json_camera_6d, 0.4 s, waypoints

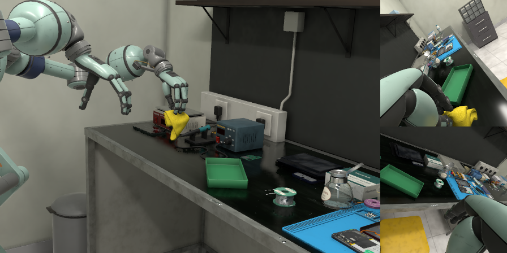R -215 -49 1166, -4 97 23, 98 8 -18, 96, tips 15 -12 123, 21 106 124, 4 106 125, -13 107 122. L -48 -54 1527, 9 99 9, -67 0 74, 3, tips 15 -39 125, 25 -56 126, 7 -58 125, -10 -43 55. Camera 460, 4 -97 -23
{"right": {"position": [-0.215, -0.049, 1.166], "rotation": [0.197, -0.222, 0.955, 0.980, 0.080, -0.184], "gripper": 0.096, "thumb": [0.015, -0.012, 0.123], "index": [0.021, 0.106, 0.124], "middle": [0.004, 0.106, 0.125], "ring": [-0.013, 0.107, 0.122]}, "left": {"position": [-0.048, -0.054, 1.527], "rotation": [-0.734, 0.123, -0.668, -0.673, -0.005, 0.740], "gripper": 0.003, "thumb": [0.015, -0.039, 0.125], "index": [0.025, -0.056, 0.126], "middle": [0.007, -0.058, 0.125], "ring": [-0.010, -0.043, 0.055]}}

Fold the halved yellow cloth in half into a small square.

{"right": {"position": [-0.215, -0.049, 1.166], "rotation": [0.197, -0.222, 0.955, 0.980, 0.080, -0.184], "gripper": 0.096, "thumb": [0.015, -0.012, 0.123], "index": [0.021, 0.106, 0.124], "middle": [0.004, 0.106, 0.125], "ring": [-0.013, 0.107, 0.122]}, "left": {"position": [-0.046, -0.057, 1.525], "rotation": [-0.735, 0.124, -0.666, -0.671, 0.004, 0.741], "gripper": 0.000, "thumb": [0.017, -0.056, 0.118], "index": [0.023, -0.048, 0.122], "middle": [0.006, -0.051, 0.122], "ring": [-0.010, -0.043, 0.056]}}
